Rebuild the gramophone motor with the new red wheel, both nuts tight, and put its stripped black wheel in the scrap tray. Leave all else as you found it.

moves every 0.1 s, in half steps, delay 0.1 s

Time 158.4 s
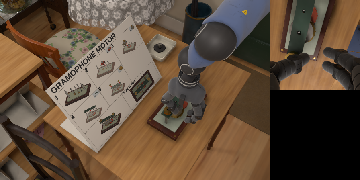C554 R534691361500600501591501458025t500478675i515526678m485526678e615570424

R470500485t500494502
R466500497t500493502
R469498509t500491502e489502496
R475498524t500489503e500502500
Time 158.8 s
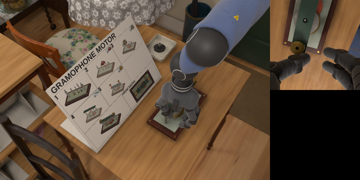C554 R528691359500600500591500458024t500479675i515526678m485526678e610570421

R486500532t500488503
R499502538t500490503
R500502530t500496501
R487500516t500501500
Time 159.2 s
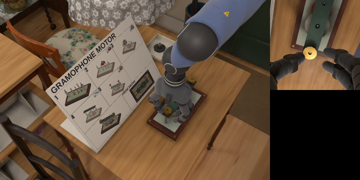C554 R525691366500600500591500458037t500466678i515526678m485526678e613571423

R482500503t500504499
R488500498t500506499
Rt500505499
hold
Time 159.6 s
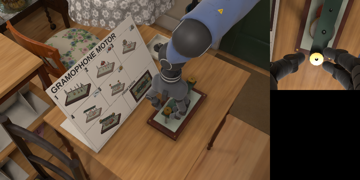C554 R523692368500600500591500458033t500470677i515526678m485526678e611571423

hold
R511494506
R524492516500502500500
R534494518
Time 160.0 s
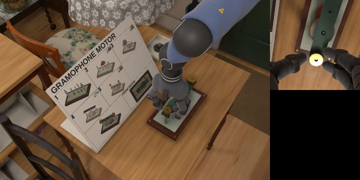C554 R525691369500600500591500458031t500472677i515526678m485526678e615571424

R540498511e534498518
R540498496
R536496482
R523498468
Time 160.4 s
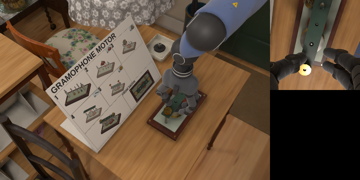C554 R533691370499600500590501457031t500472677i515526678m485526678e621570427

R508498457
R495498459
R488498462
R478500470t500496501
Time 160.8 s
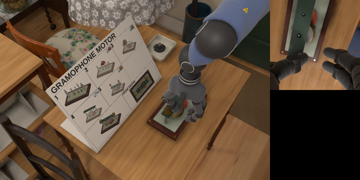C554 R535691363500600500590501457027t500476676i515526678m485526678e617570425

R473500477t500495501e474500485
R467500490t500493502
R466498502t500492502
R470498517t500490503
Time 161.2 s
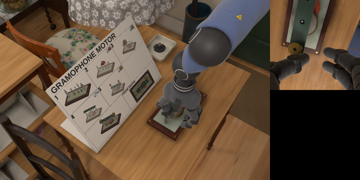C554 R529691359500600500590500457025t500478675i515526678m485526678e611569421

R478500529t500489503
R493502534t500489503
R502504534
R496502521
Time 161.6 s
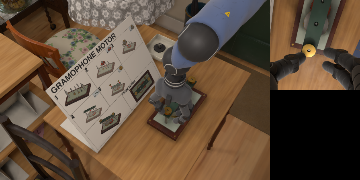C554 R525691365500600500591500458037t500466678i515526678m485526678e613571423

R487500506500494500500t500502500
R488498497500460500500t500505499e493492488
R494498496502424499500t500506499e498482486
R499498498500410500500t500505499
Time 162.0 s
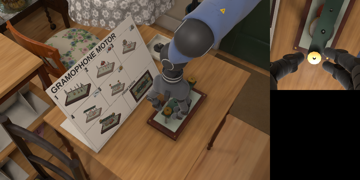C554 R523691367500600500598500478035t500469678i515526678m485526678e611569421

R502498499500408500500e506480489
R500498500501408502500
R498496496500408500500
R498498496500406500500e504480483
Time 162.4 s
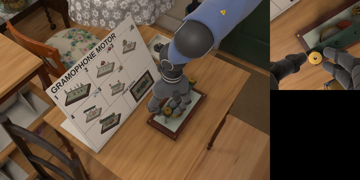C554 R523691367500600500588500548031t500472677i515526678m485526678e612564418

R501498497500406500500
R503496497500432500500
R499496498500472500500
hold
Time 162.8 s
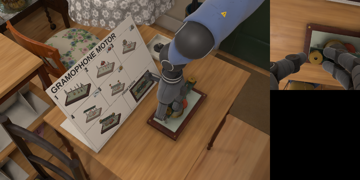C554 R523691367500600500548500588031t500472677i515526678m485526678e613561415

hold
R501498497t500502500i500499500m500499500
Rt500506500i500494500m500495500
hold
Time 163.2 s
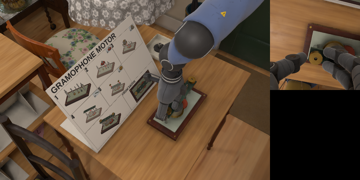C554 R523691367500600500547500588030t500473677i515525678m485526678e613561415

Rt500506500i500494500m500495500
Rt500501500i500494500m500495500
Rt500501499i500494500m500495500
Ri500499499m500495500
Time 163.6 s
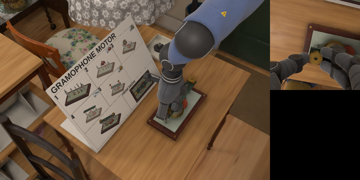C554 R523691367500600500548500588020t500477677i515519679m485519678e613561415

Rt500504499i500498499m500499500
Rt500512496i500492497m500494497
Rt500519493i500486495m500489495
Rt500517493
R499496498500524500500t500516494
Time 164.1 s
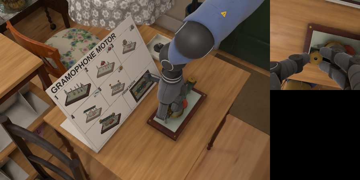C554 R523691367500600500548500588016t500479677i515518678m485518678e613561415

R499496498500564500500e497516514
R499496498501590502500t500516494m500489496
R497498499501596502500t500518492i500485494m500487495
R498498501500596500500t500522491i500482493m500485494e497524519
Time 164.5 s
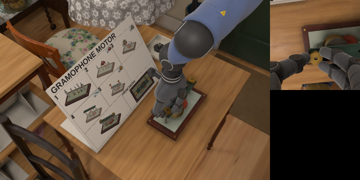C554 R523691367499600500585500553016t500479677i515518678m485518678e612565419

R500496500500594500500
R500496500500594500500t500521491i500483493
R500496500500596500500e496524517
R500496500502596499500
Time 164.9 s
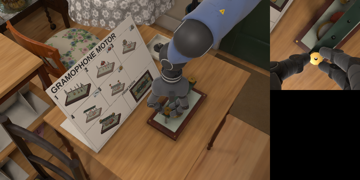C554 R523691367499600499598500482015t500480676i515518678m485518678e612570422

R500496500502596499500
R500498500500596500500e498522516
R502496499500594500500
R502496499500594500500
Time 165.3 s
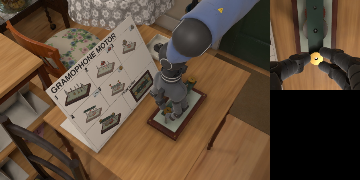C554 R523691368500600500560500420015t500480676i515518678m485518678e611575425

R502498499500596500500e499522513
R502496499502596499500
R504496498502594499500
R503498497501592502500e499520513
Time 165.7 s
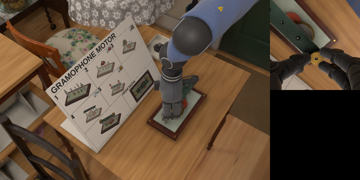C554 R523691368500600500491500400015t500480676i515518678m485517678e611580428

R503498497500590500500
R501496497500592500500
R497496499500572500500i500485494m500482493e496516506
R496498500502534499500
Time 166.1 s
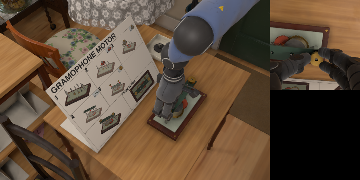C554 R525691367500600500431499428014t500481676i515514677m485521678e610583430

Ri500488495m500479492
hold
hold
Rt500510497i500494498m500489497
Rt500499500i500499500m500499500
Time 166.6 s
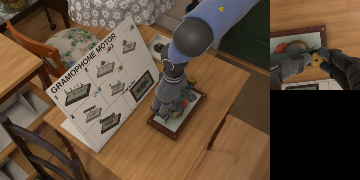C554 R524691367500600500425500433017t500479677i515514678m485521679e610583430

Rt500499500i500501500m500501500
Rt500498500i500503500m500503500
Rt500497500i500504500m500504500
Rt500492500i500512500m500508500
Rt500484500i500524500m500515500
Rt500481500i500530500m500518500
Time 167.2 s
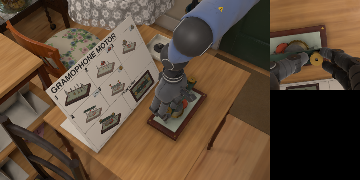C554 R524691368500600500425500434035t500470677i515526678m485530679e610583430

Ri500520500m500513500
Ri500508500
Ri500500501
hold
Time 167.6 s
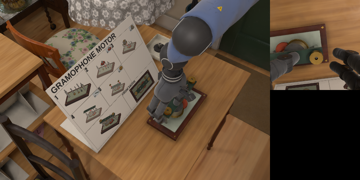C554 R524691368500600500425500434064t500457677i515544678m485542679e610583430

R501488497i500498500e507490497
R502472495e517460484
R504454494501500502500e531430471
R506436493501500508500e545420468
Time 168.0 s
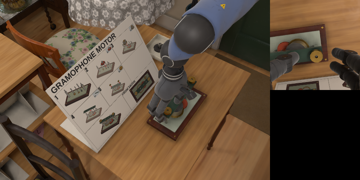C554 R524686368499600501425500434064t500456677i515542678m485543679e613573425

R513422494504500514500e563436484
R524416496506500519500e576456500
R540418496507500521500e587466511
R551424493508500523500e595470514
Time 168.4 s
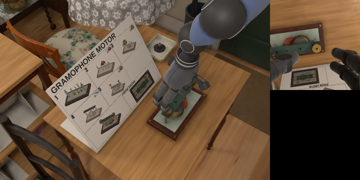C554 R529668367486599505425492434064t500456677i515542678m485543679e630561423

R557434491507500521500e597476513
R557442491506500519500e592484513
R549452492504500515500e579490512
R536462493503500512500
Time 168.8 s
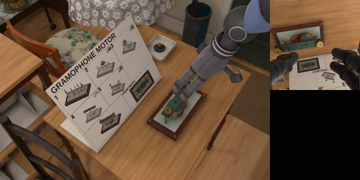C554 R541655366470595510427484433064t500456677i515542678m485543679e650556425

R522476495502498506500
R509490496
R501498497500500500500
hold
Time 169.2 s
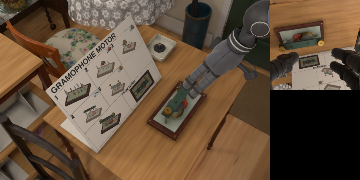C554 R544653365467594510428482432064t500456677i515542678m485543679e654555425

hold
hold
hold
hold
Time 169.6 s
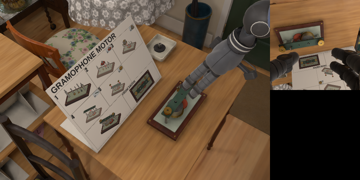C554 R544653365467594510428482433064t500456677i515542678m485543679e655555425

hold
hold
hold
hold
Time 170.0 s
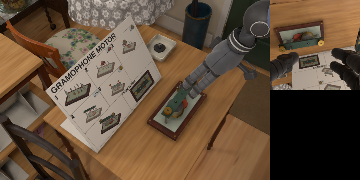C554 R544653365467594510428482433064t500456677i515542678m485543679e655555425

done
